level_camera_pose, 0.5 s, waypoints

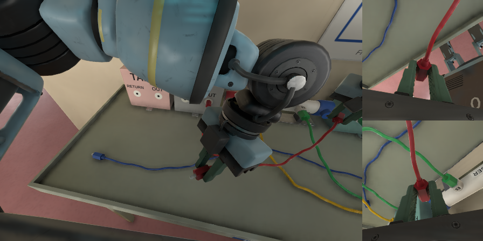R 456 270 280, 26 94 22, -66 0 75, 21. L 50 270 125, -31 94 -15, 42 -1 -91, 21. Base. Head 6 45. Camera 440, 0 71 70, 100 0 0
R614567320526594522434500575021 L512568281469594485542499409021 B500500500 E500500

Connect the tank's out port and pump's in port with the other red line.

R605568323524594524430499571000 L508568288466594492524501403000
